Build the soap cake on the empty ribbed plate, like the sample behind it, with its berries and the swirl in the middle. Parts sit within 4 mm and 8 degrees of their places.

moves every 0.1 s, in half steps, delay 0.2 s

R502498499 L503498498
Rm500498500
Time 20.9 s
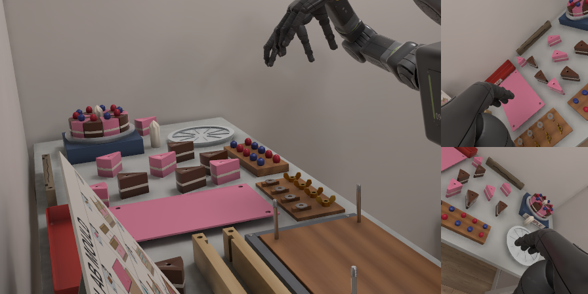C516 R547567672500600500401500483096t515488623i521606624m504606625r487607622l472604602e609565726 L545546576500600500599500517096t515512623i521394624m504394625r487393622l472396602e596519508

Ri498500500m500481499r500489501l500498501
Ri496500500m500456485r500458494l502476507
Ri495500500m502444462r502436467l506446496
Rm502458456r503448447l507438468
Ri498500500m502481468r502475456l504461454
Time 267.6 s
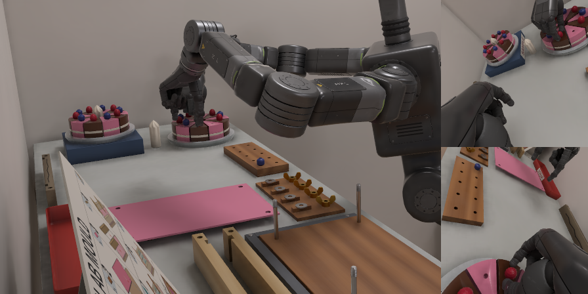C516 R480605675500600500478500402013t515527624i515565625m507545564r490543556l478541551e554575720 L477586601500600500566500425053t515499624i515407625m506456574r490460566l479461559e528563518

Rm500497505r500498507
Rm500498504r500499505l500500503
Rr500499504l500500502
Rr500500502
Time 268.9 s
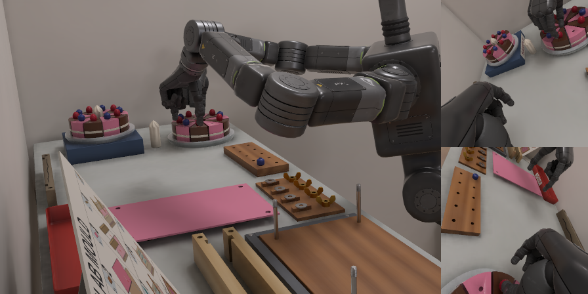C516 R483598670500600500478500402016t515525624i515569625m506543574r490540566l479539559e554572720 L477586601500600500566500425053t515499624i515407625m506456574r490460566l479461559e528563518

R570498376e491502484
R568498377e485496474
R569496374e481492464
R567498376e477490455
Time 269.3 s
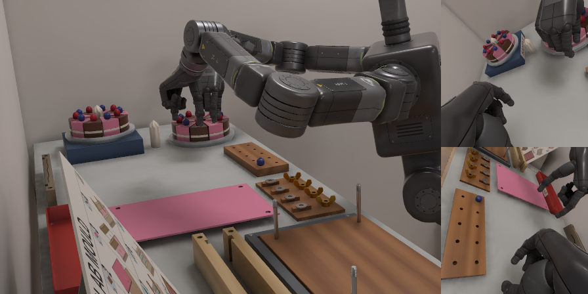C516 R494598648500600501478501402016t515525624i515569625m506543574r490540566l479539559e553572719 L477586601500600500566500425053t515499624i515407625m506456574r490460566l479461559e528563518

R568502377e476490448
R567508378e476490441
R564530385e478502439
R556550401e480514445
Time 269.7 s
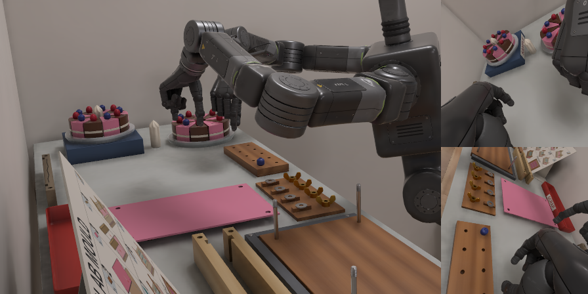C516 R507598624500600500478500402016t515525624i515569625m506543574r490540566l479539559e549570711 L477586601500600500566500425053t515499624i515407625m506456574r490460566l479461559e528563518

R540550430
R523536463
R511518484
hold
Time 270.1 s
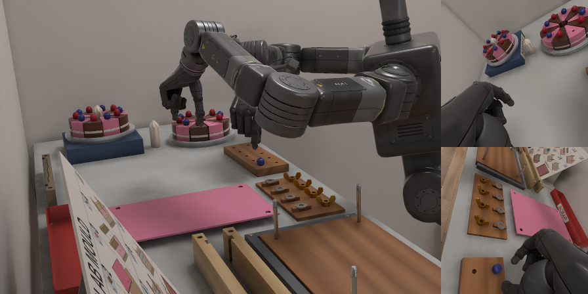C516 R518606604500600500478501402016t515525624i515569625m506543574r490540566l479539559e545571701 L477586601500600500566500425053t515499624i515407625m506456574r490460566l479461559e528563518

hold
hold
R502506503
R502516503
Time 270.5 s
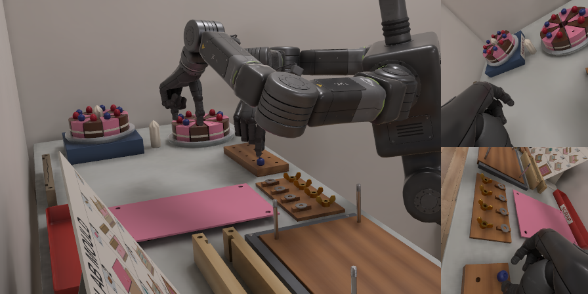C516 R519608602500600500478500402016t515525624i515569625m506543574r490540566l479539559e545572700 L477586601500600500566500425053t515499624i515407625m506456574r490460566l479461559e528563518

R502524503
R504526502
R504522502
R503516500
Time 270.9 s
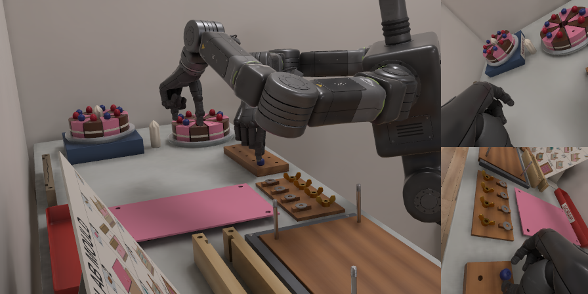C516 R519612602500600500478500402016t515525624i515569625m506543574r490540566l479539559e545574700 L477586601500600500566500425053t515499624i515407625m506456574r490460566l479461559e528563518

R501508502
hold
hold
Rt500502500i500497500
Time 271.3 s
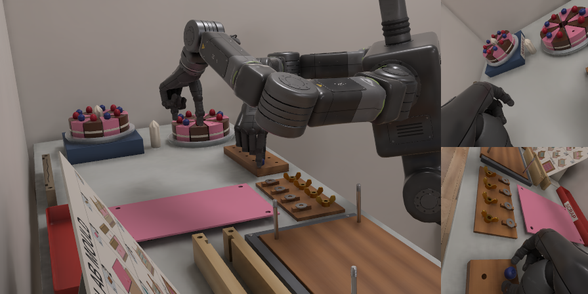C516 R519615602500600500478500402016t515525624i515569625m506543574r490540566l479539559e545576700 L477586601500600500566500425053t515499624i515407625m506456574r490460566l479461559e528563518

Rt500504500i500495500
Rt500504500i500495500
Rt500504500i500494500
Rt500504500i500494500
Ri501494500
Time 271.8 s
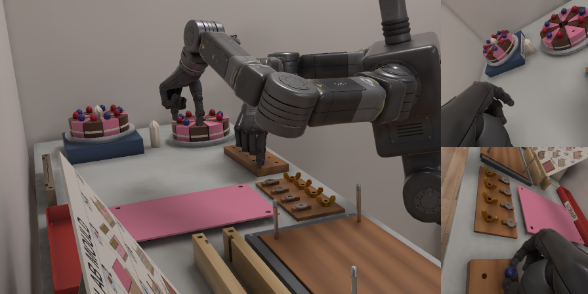C516 R519615603500600500478500402010t515528624i515564626m506543574r490540566l479539559e545576700 L477586601500600500566500425053t515499624i515407625m506456574r490460566l479461559e528563518

Rt500503500i501494500
Ri501496498
Rt501507498i501492497m500500498r500501498l500500498
Rt501511496i501489495m500500497r500500497
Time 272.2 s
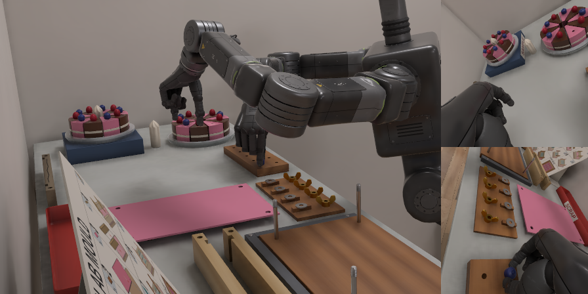C516 R519615603500600500478500402007t515530625i516560626m506543574r490540566l479539559e545576700 L477586601500600500566500425053t515499624i515407625m506456574r490460566l479461559e528563518

Ri501490497l501500497
Rt502512497i502489497m500500497r500500497
Rm500500497r500500497l501500498
Rt501511497m500500497r500500497l500500498
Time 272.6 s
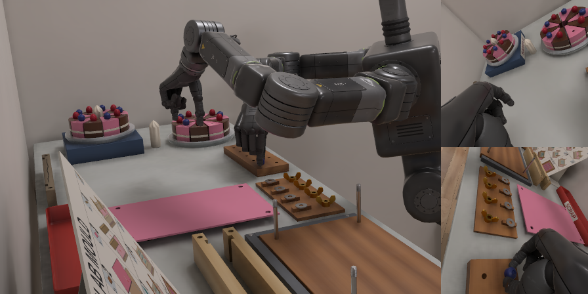C516 R519615603500600500478500402005t515531624i516559625m506543572r490540563l479539557e545576700 L477586601500600500566500425053t515499624i515407625m506456574r490460566l479461559e528563518

hold
Rm500500497r500500497l500500498
R503492500
R503482500m500500497r500501497l500501498
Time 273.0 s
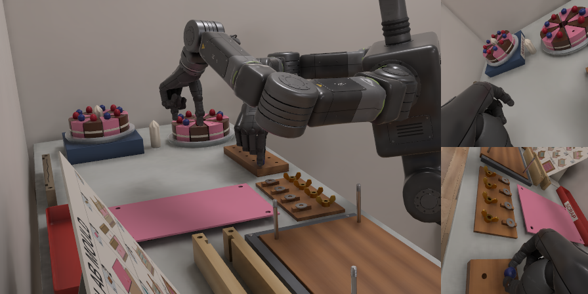C516 R519615603500600500478500402005t515531624i516559626m506544569r490540560l479540555e545576700 L477586601500600500566500425053t515499624i515407625m506456574r490460566l479461559e528563518

R499460508
R493434525500498500500t502511497m500500497l500501498
R482422553500496500500m500501498r499501499
R470426584500494500500e517472547
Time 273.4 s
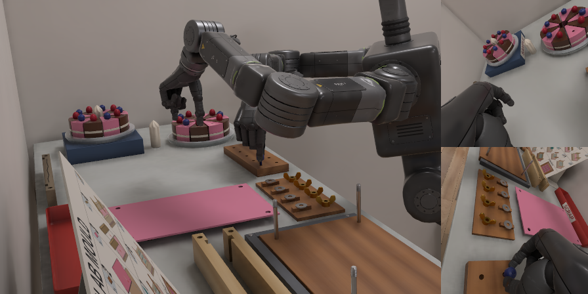C516 R518610603500600500478500402005t515531624i516559626m506544565r491541557l479540552e545575700 L477586601500600500566500425053t515499624i515407625m506456574r490460566l479461559e528563518

R461446611500494500500e524486562
R456470625500492500500m500501499r500502499l500501499e528502569
R454490629500492500500e528516561
R452498630500490500500e528518554
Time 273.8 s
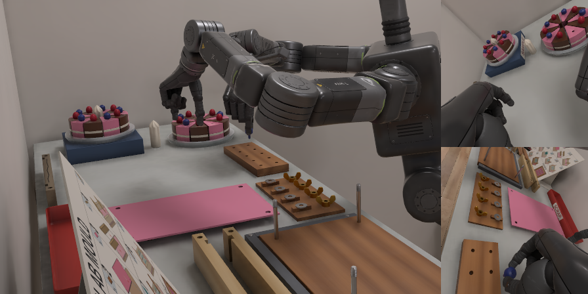C516 R512598620500600500482500402006t515531624i516559626m506545564r490541557l478541551e548570708 L477586601500600500566500425053t515499624i515407625m506456574r490460566l479461559e528563518

R452496627500492500500e526514545
R454500629500492500500e524510539
R454498629500492500500
R453498632500490500500
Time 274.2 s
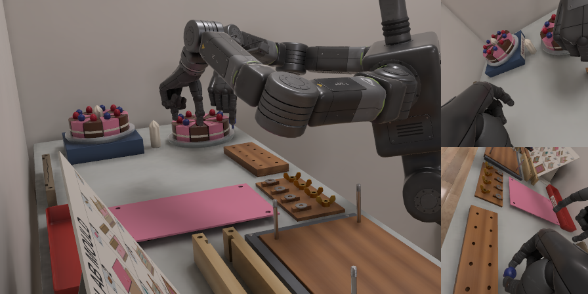C516 R502598644500600499487499401006t515531624i516559626m506545563r490543556l478542550e554573720 L477586601500600500566500425053t515499624i515407625m506456574r490460566l479461559e528563518

R456498622500490500500
R459498613503492500500
R468498588503494500500
R480496557
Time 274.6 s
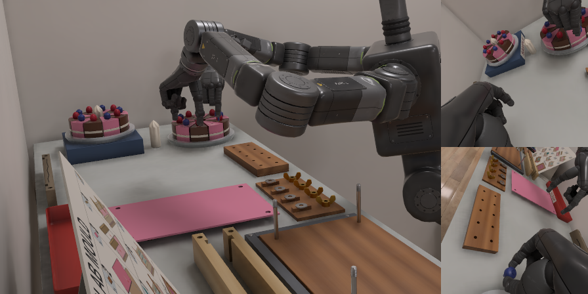C516 R493598668500600499494499400006t515531624i516559626m506545563r490543556l478542550e557574725 L477586602500600500566500425053t515499624i515407625m506456574r490460566l479461559e528563518

R493498528
R500498510
hold
hold
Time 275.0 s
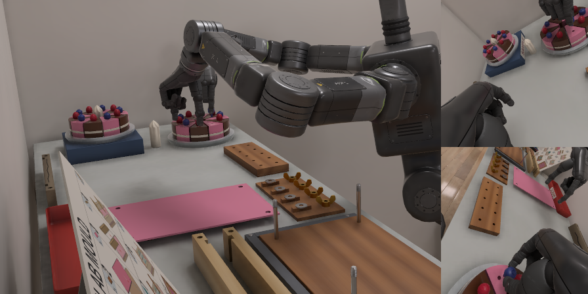C516 R489598678500600500496500400006t515531624i516559626m506545563r490543556l478542550e556573724 L477586601500600500566500425053t515499624i515407625m506456574r490460566l479461559e528563518

hold
R503506498
R503514498
R503520498
R503518500
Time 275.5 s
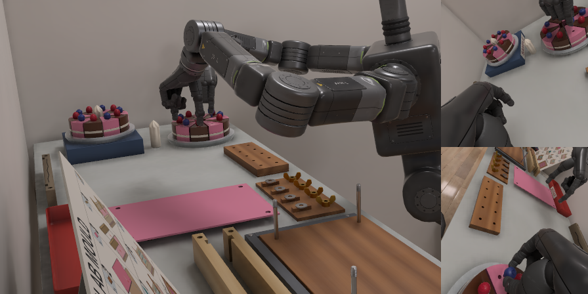C516 R489599678500600500495500400006t515531624i516559626m506545563r490543556l478542550e556573724 L477586601500600500566500425053t515499624i515407625m506456574r490460566l479461559e528563518

R503514500
R503512500e501502502
R503508500
R503506500
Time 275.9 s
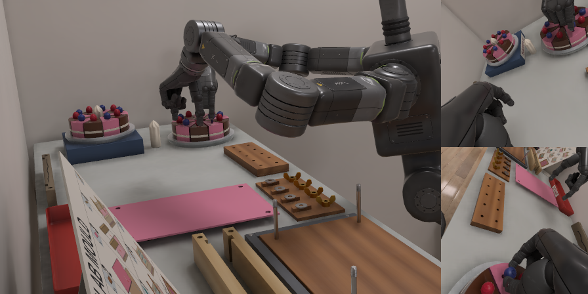C516 R489602678500600500495500400006t515531624i516559626m506545563r490543556l478542550e557575725 L477586601500600500566500425053t515499624i515407625m506456574r490460566l479461559e528563518

hold
hold
hold
R503502500
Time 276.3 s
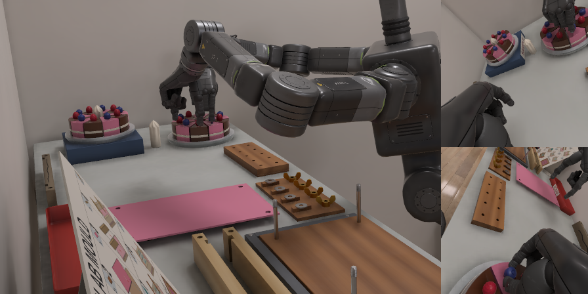C516 R489604678500600500495500400006t515531624i516559626m506545563r490543556l478542550e557575725 L477586601500600500566500425053t515499624i515407625m506456574r490460566l479461559e528563518

R504508502
R502508503
R501506502t502508498i501492497
Rt501503499i500497499
R503500500t500499500i500501500
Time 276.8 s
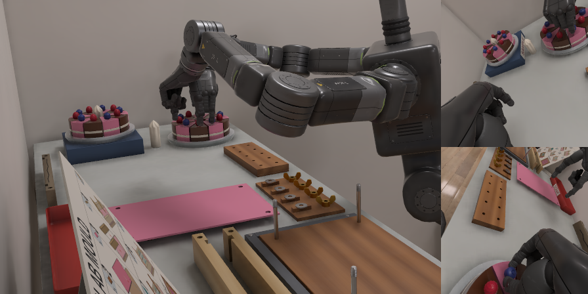C516 R489605678500600500495500400006t515531624i516559626m506545563r490543556l478542550e557576725 L477586601500600500566500425053t515499624i515407625m506456574r490460566l479461559e528563518

Ri500501500
Rt500498500i500502500
Rt500498500i500502500
Rt500494500i500507500m500500502r500499501l500499501
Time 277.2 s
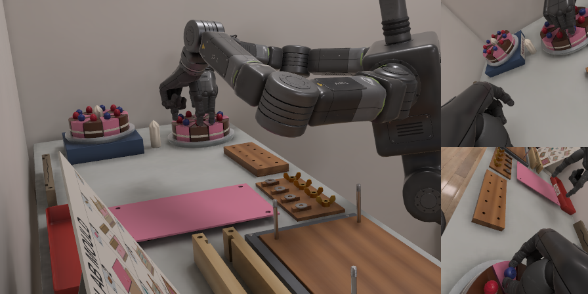C516 R489605678500600500495500400008t515530624i516560626m506545563r490543556l478542550e557576725 L477586601500600500566500425053t515499624i515407625m506456574r490460566l479461559e528563518

Ri499508500m500501504r500499502l501497503
Rt500497500m500499505r500498506l500499504
Ri499502499m500498507r500499504l500499503
Rt500501500m500498506r500497504l500500506 L502496503t499497500i500503500
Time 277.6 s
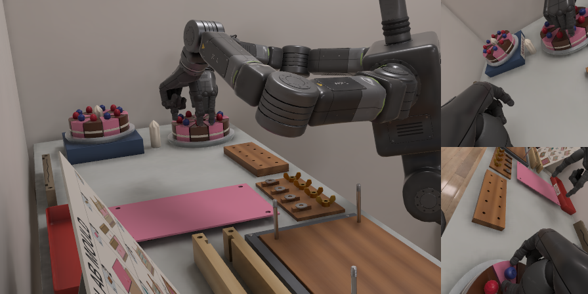C516 R489605678500600500495500400018t515524624i516568626m506546565r490542557l478540552e557576725 L477586601500600500566500425053t515499624i515407625m506456574r490460566l479461559e528563518

Rm500501503r500498503 L500496510t499491500i500508500
Rm500500502r500499503 L495498524t500488500i500512500
Rm500500502r500500502 L482498556500498500500t500488500i500512500
R504496502m500499503r500500502l501500501 L470498587500494500500t500498500i500502500
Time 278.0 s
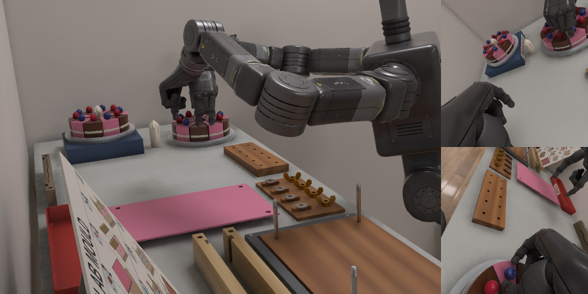C516 R489605678500600500495500400017t515525624i515569625m507544571r490539563l478539558e557576725 L476586602500600500566500425045t515494624i515412625m506456574r490460566l479461559e528563519

R505486506498502501500r500500502 L460498617500492500500t500494500i500506500m500500498r500500498l500500499
R512472516498508501500r500501501 L458498631500492500500t500498500i500502500m499500500r500500501l501500500
R529442543500520500500r500501501 L456498635500492500500t500497500i500503500m500500501r500500501e445478628
R548418571500536500500t500496500i500504500 L454498636500490500500t500498500i500504500m500500501r500500501e456478632
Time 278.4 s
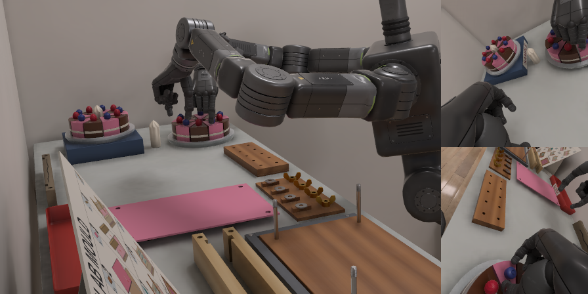C516 R489604679500600500495500400016t515525624i515569625m507543574r490539565l479539559e557576726 L470586619500600500569500428032t515486625i515421626m506456573r490460565l478461559e519561531

R567408600500550500500t500490500i500510500e587466590 L454502636500490503500t500499500i500501500e465482638
R576422616500558500500t500485500i500515500e605472594 L455510638500490503500e477494644
R579448623500562500500t500482500i500517500e618484589 L454526636500490503500i500498500e488504648
R579474623500562500500t500485500i500514500e624498577 L453542635501490502500i500499500e496516655
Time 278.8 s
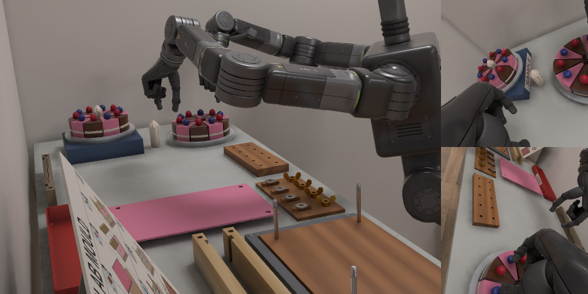C516 R498590693500600500470500405025t515519624i515575625m507543574r490540566l479539560e567571737 L460586645501600500573499432029t515484624i515424626m506456574r490460566l479461559e510557555

R575494614499558498500e619506563 L456552625501492502500e509526650
R567498600499552498500 L459548610501492502500e521526646
R548498569500538500500 L470534574
R527496537500522500500 L483518540
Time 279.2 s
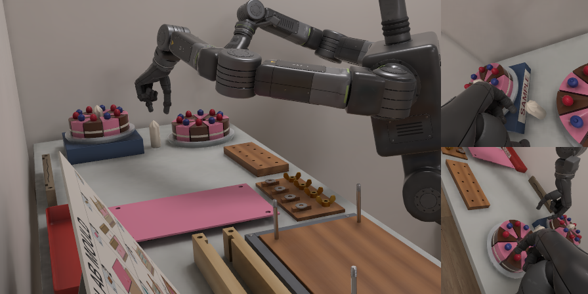C516 R513586716500600500435499424050t515502624i515591625m507543574r490540566l479539560e591570753 L452594670501600499577499436029t515484624i515423626m506456574r490460566l479461559e509559584

R511498512502508499500 L491506512502498503500
hold
R500498497
hold
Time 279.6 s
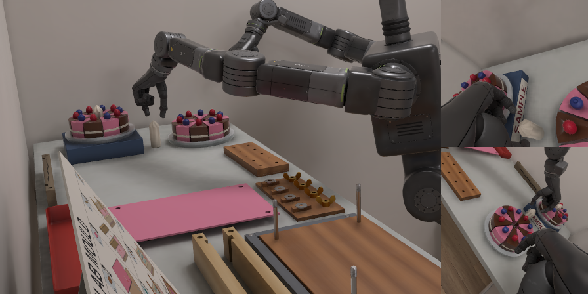C516 R517586724500600499425499434051t515501624i515591625m507543574r490540566l479539560e602570757 L448598679500600500578500438029t515484624i515423626m506456574r490460566l479461559e512561599

hold
hold
hold
R499496496 L500496493
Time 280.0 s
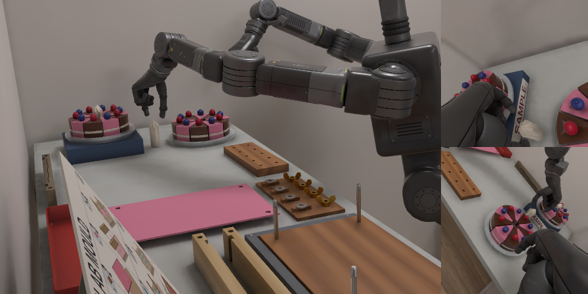C516 R517586724500600500425500434051t515501624i515591625m507543574r490540566l479539560e602570757 L448598679500600500578500438029t515484624i515423626m506456574r490460566l479461559e512561599

hold
R501498494
R502498496
hold
hold
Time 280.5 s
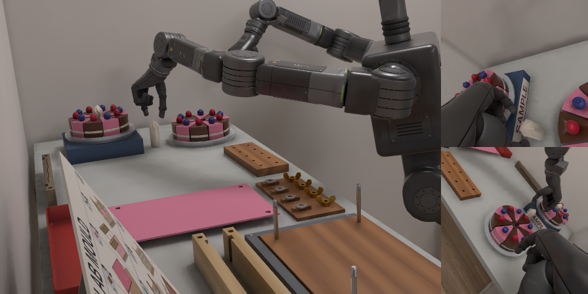C516 R517586724500600500425500434051t515501624i515591625m507543574r490540566l479539560e601570757 L448598678500600500578500438029t515484624i515423626m506456574r490460566l479461559e512561599

L499510496
L499524496
L498538494
L499540496
L500534497
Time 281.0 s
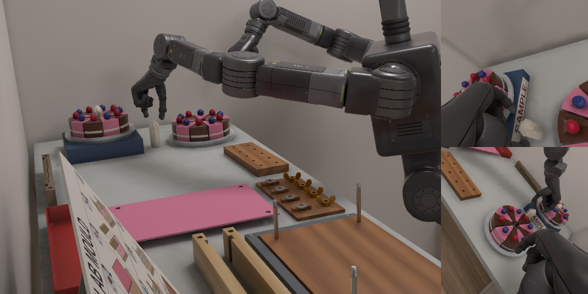C516 R517586724500600500425500434051t515501624i515591625m507543574r490540566l479539560e601570757 L448600678500600500578500438029t515484624i515423626m506456574r490460566l479461559e512562599

L502522499
L503510498
hold
L502498496
